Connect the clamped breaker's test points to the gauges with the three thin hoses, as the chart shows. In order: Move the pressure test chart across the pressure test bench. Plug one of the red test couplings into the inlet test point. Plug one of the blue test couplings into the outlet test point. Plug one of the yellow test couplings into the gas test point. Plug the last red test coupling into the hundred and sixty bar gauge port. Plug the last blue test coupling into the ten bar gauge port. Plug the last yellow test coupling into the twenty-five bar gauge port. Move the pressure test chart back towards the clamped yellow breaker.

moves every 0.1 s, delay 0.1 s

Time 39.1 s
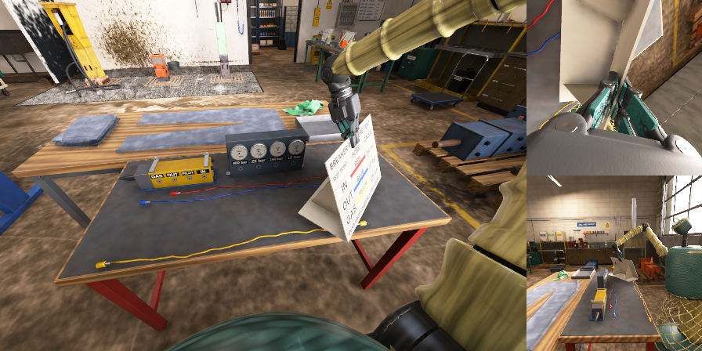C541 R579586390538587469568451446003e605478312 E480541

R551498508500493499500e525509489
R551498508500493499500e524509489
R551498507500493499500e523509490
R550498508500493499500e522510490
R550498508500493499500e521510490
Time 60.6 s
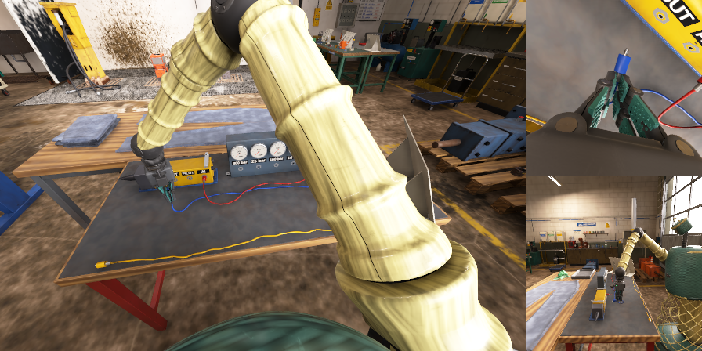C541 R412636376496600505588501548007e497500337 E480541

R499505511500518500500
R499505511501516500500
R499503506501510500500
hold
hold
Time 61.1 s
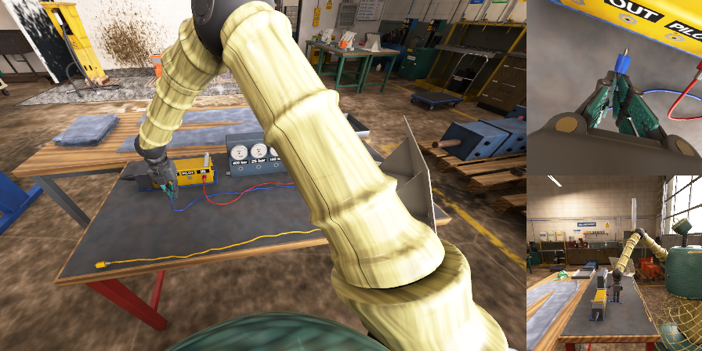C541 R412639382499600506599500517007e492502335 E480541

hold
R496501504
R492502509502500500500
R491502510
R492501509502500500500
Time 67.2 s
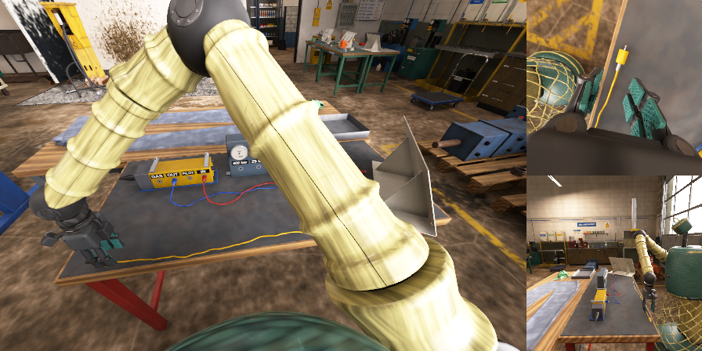C541 R387638318495600499481500598045e483506333 E480541

R495522501
R496522500500498500500e490515504
R498518500e494513505
R499512500e495507501
R500508499e497504500
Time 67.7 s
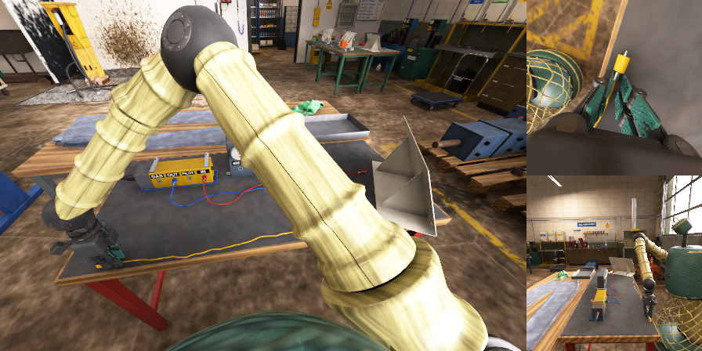C541 R385648318495600499478500598016e478513334 E480541

R500505500
R500503501
hold
hold
R500501500500500501492
R500500500500500501492
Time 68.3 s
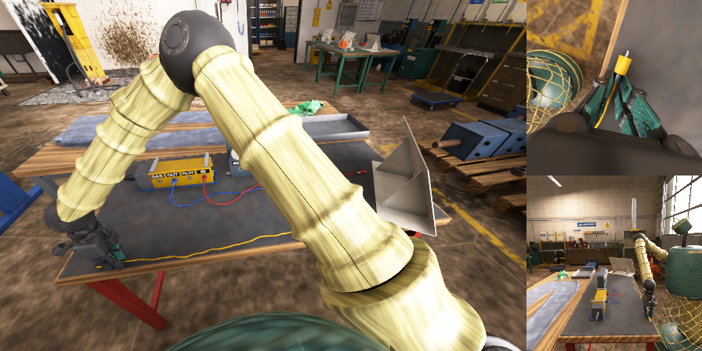C541 R384650318495600499478500598016e477514334 E480541

R500499501500500501488
R500497501
R501488500
R502478501
R503473506501501500500
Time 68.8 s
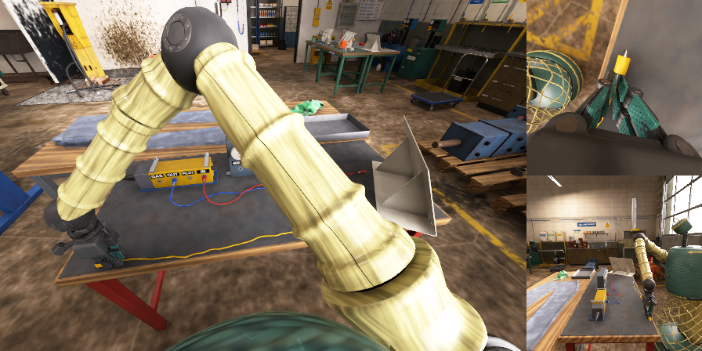C541 R385648318494600499478500598007e479513334 E480541

R504474511500504499500
R505480516499510499500e514490503
R505488519500515500500e511492502
R506494521500517500500e507493499
R505496522500517500500e505493498
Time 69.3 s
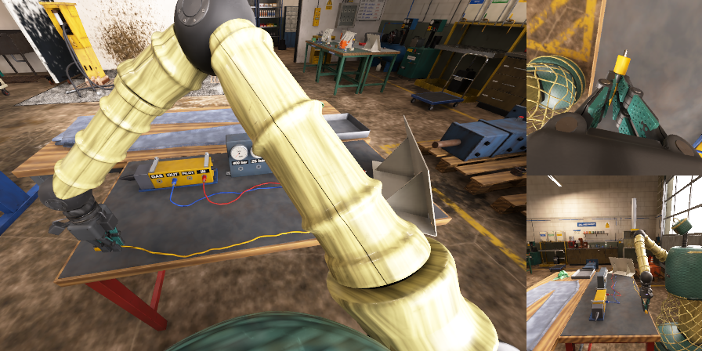C541 R387636325494600500492500600007e485506334 E480541

R505498523500517500500e504494498
R506499524501518500500e503495498
R506498522501518500500e503495498
R506498522500518500500e502495497
R505498522500517500500
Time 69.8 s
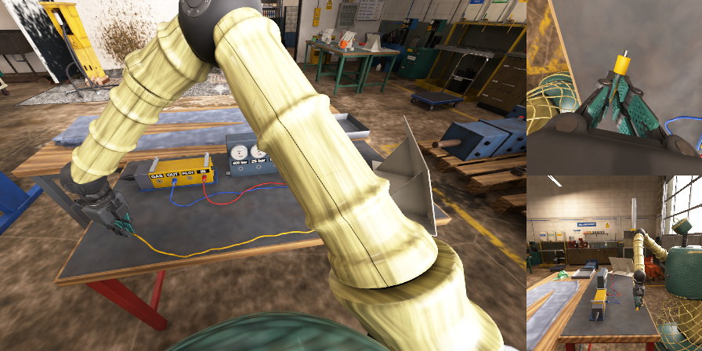C541 R390635336495600502522499597007e488503333 E480541

R505499523500517500500
R505499523500518500500
R506499522501518500500
R506498522501517500500
R505497522500517501500
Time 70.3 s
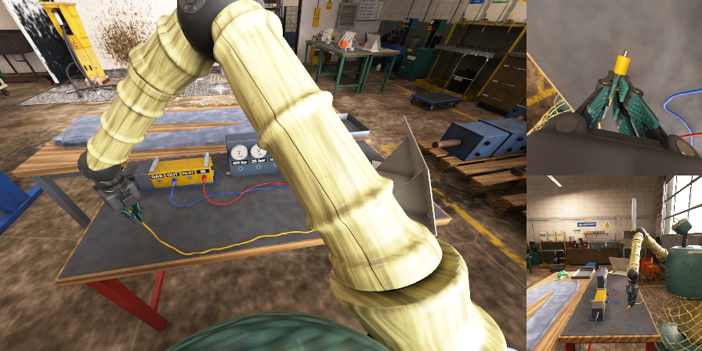C541 R393635350496600504557499582007e488501331 E480541

R506498523500518501500e502499501
R506499523501518500500e500501501
R505500523501517500500e497502500
R503501522500517500500e495502499
R502503523500518500500
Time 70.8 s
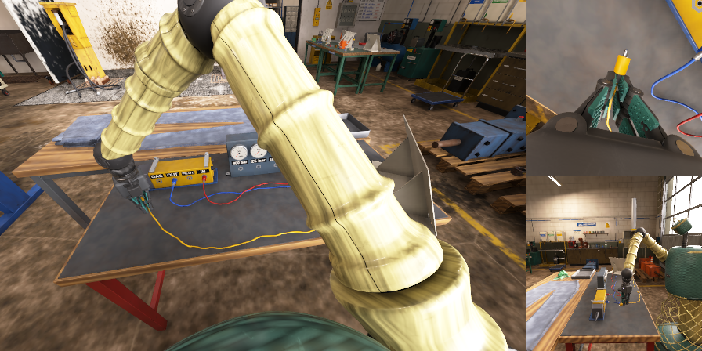C541 R396634363496600506581500559007e488501332 E480541

R501504523501518500500
R500506522501517500500
R498507521500517500500
R497508519500516501500
R498508516501513500500
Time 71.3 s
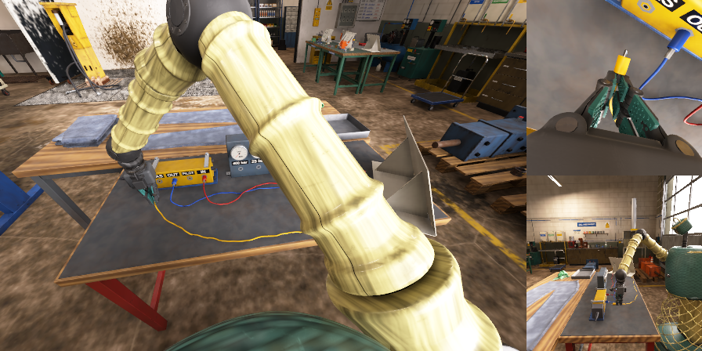C541 R397637375499600506596499529007e483505332 E480541

R499504508501508500500
hold
R500499500
hold
R499500501
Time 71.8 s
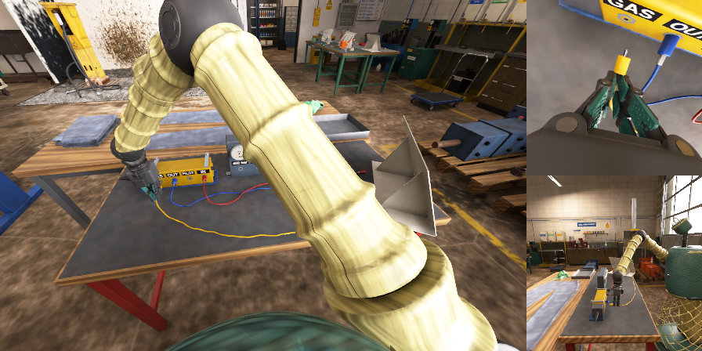C541 R396639379499600507599500516007e480507331 E480541

R496501505
R493502510
R492502512
R492501512
R495500510e501510508
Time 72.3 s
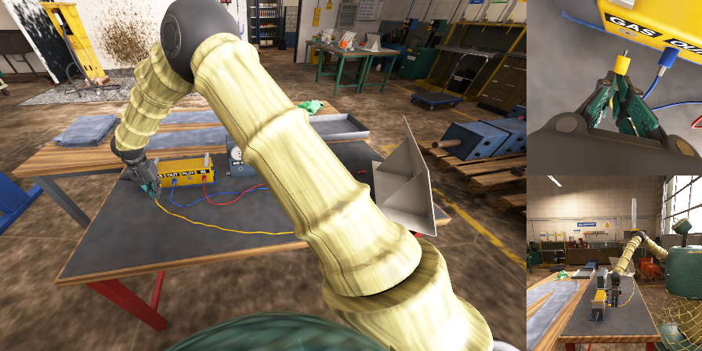C541 R393640383500600507599499516007e479511333 E480541

R498500509e502508507
R499500510e501505504
R498500508
R499500506
hold
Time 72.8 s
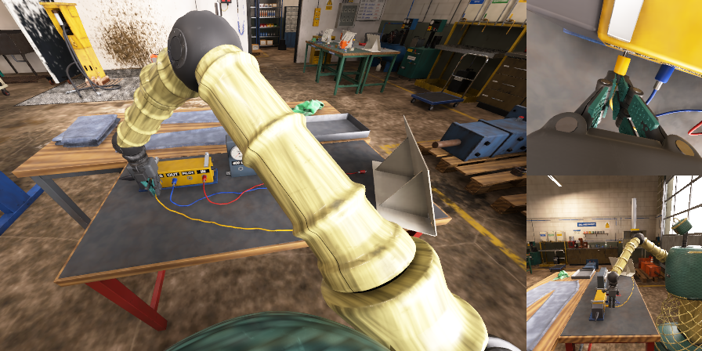C541 R392640388499600507599499517007e479515336 E480541

hold
R500500505
R499499506
R499499509
R498499512
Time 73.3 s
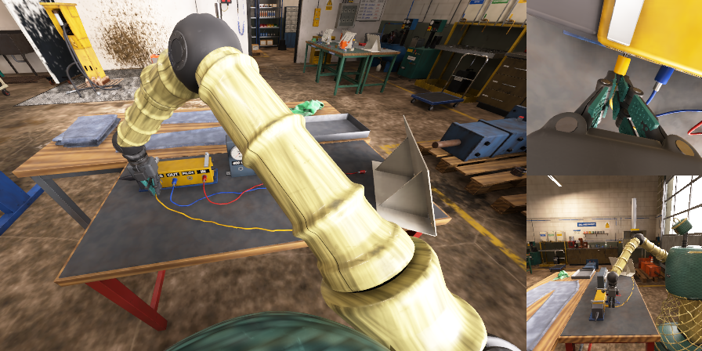C541 R391640388500600506599499516007e479515337 E480541

R499499512
hold
hold
R500500505
R500500503
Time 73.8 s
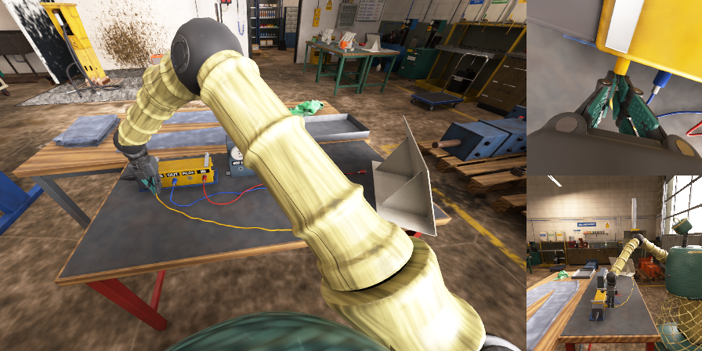C541 R391640390500600505599499516007e479516338 E480541

R500499500
R501499498
R501499498
hold
hold
R501499500500500500519
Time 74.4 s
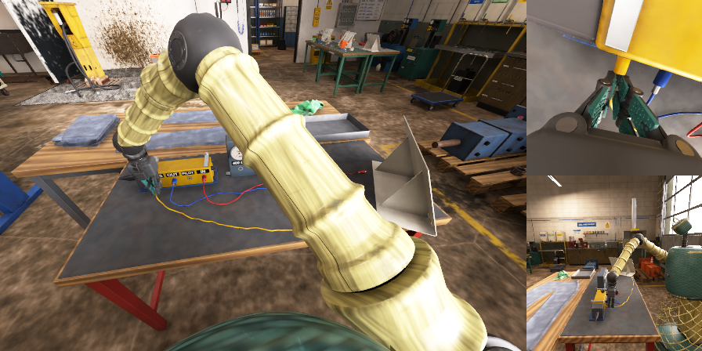C541 R391640389499600507599500517007e479515336 E480541

R501497500
R502488497
R505479494500501500500
R518474494500504500500
R532475497500506500500
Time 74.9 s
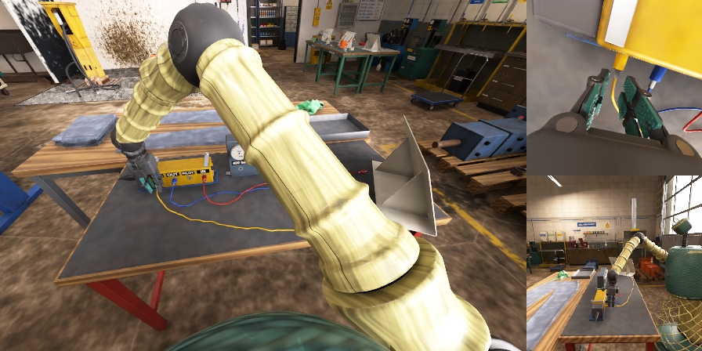C541 R393635388499600507599500516027e481511335 E480541

R544480501500509500500e530469496
R551485504499511500503
R554488505499511499500
R555489506500511499500
R555488506500511499500e533476496
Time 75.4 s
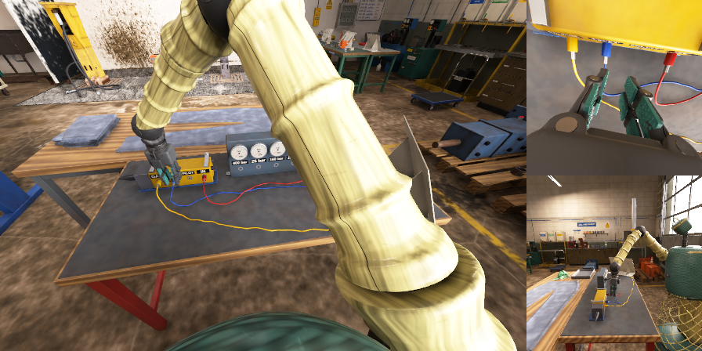C541 R416625388500600507600500499030e496494331 E480541

R555488505499511500500
R555489506499512500500
R554489506500512499503
R553489505500511499500
R554490506499511499500e532485495
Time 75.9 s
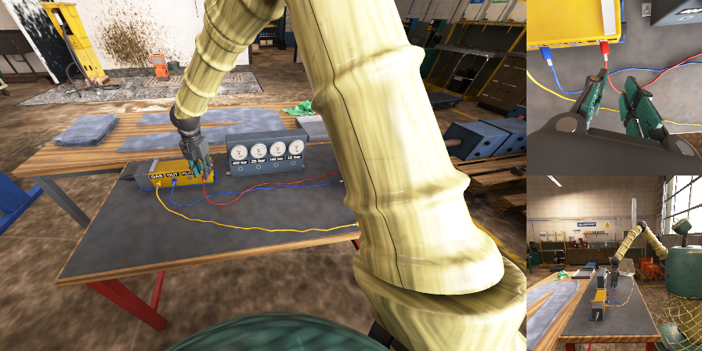C541 R446619391501600507597500478031e514482328 E480541

R555492508499511499500e533487496
R555494509500512500500e530488495
R554495508500512500500e528490495
R554496509500511499503e527492496
R554499510500510499500e526494497
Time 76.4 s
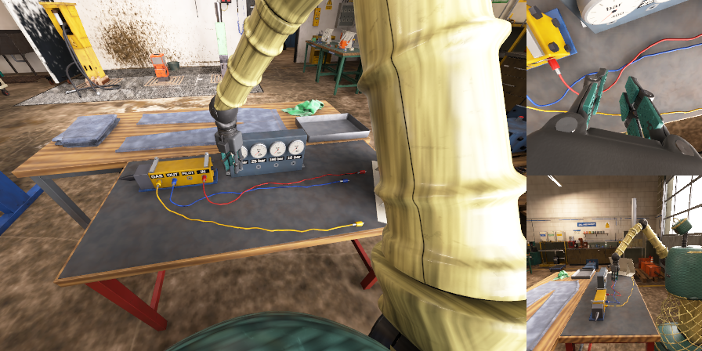C541 R476615395502600506590501457033e532474325 E480541

R554500511500510499504e526495498
R554501511500510499500
R554502512500510499500
R553504513500510499500
R553506513500510500500e525503504
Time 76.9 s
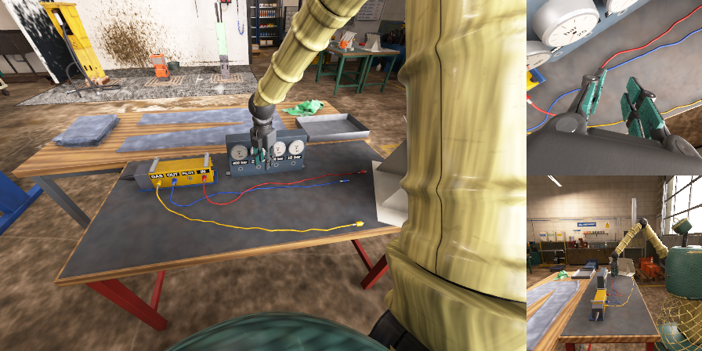C541 R507615401504600505580500440037e547472324 E480541

R553507514500511500500e526504506
R553508514500511499503e523505506
R552508514500510499500
R552508514500510499500
R553507514500510499500
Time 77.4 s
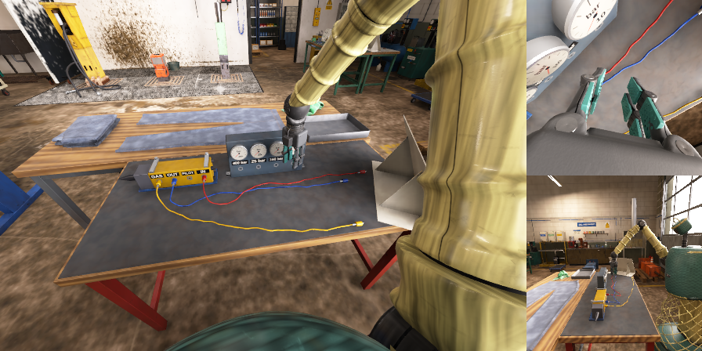C541 R533619408504600504568500427040e562475327 E480541

R553508514500510499500e524508506
R552508514501510500500
R553508514501510500503
R552507513500510499500
R552507514500510499504e522512507
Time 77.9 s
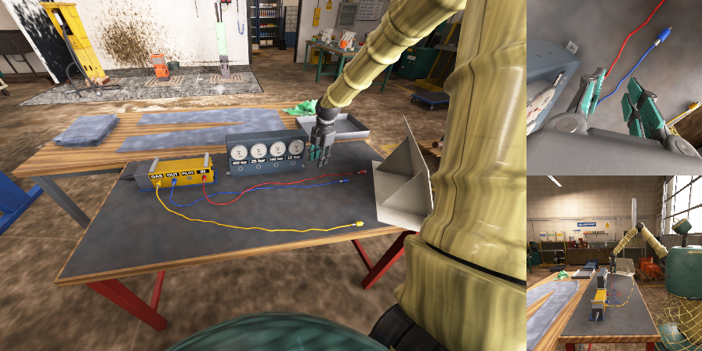C541 R565624416505600503551500414040e575480330 E480541

R552507514501510499500e525514507
R553508514501510499505
R551510513500510500500
R547513512500510500500
R545516511500509499500
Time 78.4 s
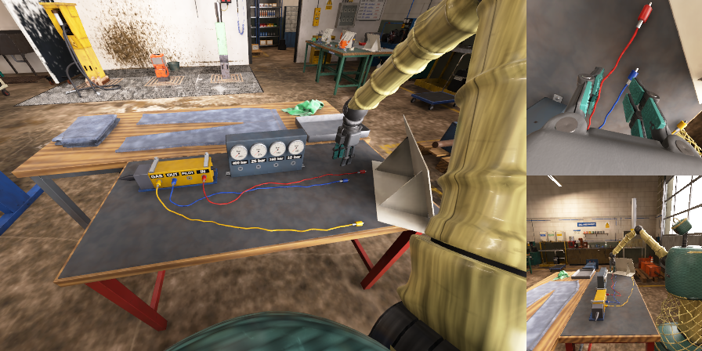C541 R594628423505600502534500406045e589488335 E480541

R541518509501508499500e517519511
R531517506501507499500e516516508
R520513503501505499500e509512506
R509506501e503506504
Re500501501
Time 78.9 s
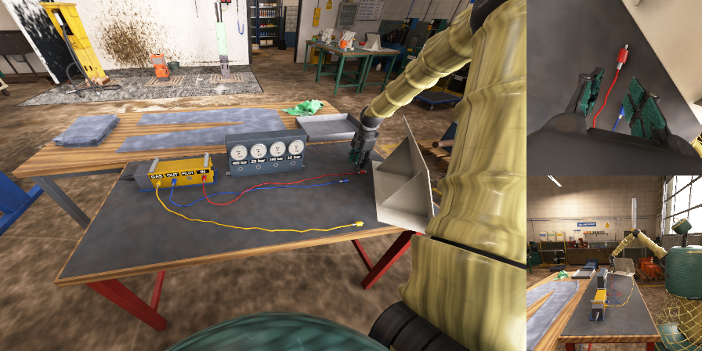C541 R614638427506600501520500402045e597497339 E480541

R499498500500500500500
hold
hold
R500508499500501500486
R500517498501501499477
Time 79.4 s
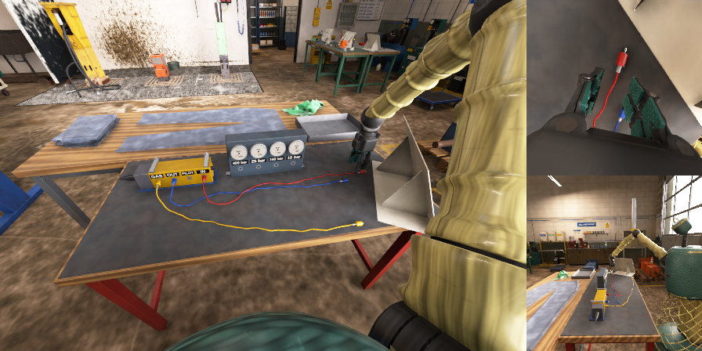C541 R615638428506600501519500402045e598498340 E480541

R501522498501501499500
R502522499500501500500
R501516499
R500510499
R499506500
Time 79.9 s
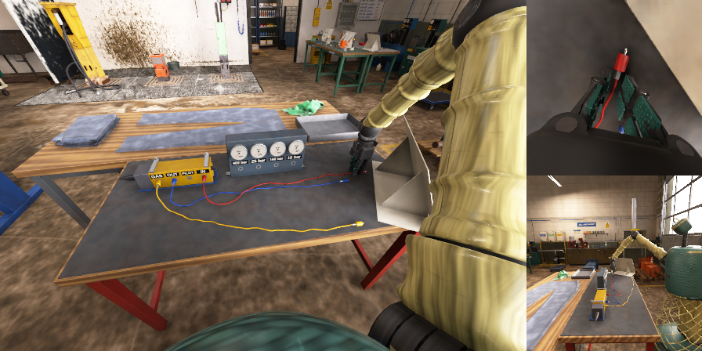C541 R615649427507600501518500402022e597503344 E480541

R499505500
R499503499
hold
hold
R499501499500500500479
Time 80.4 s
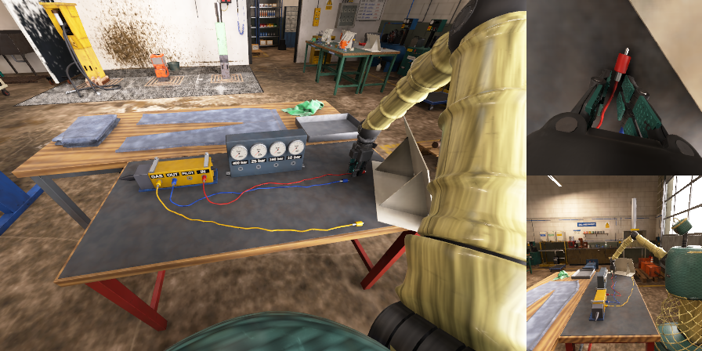C541 R616650427507600501518500402022e598504346 E480541

R499500499
hold
R499498500
R498487500
R496476498
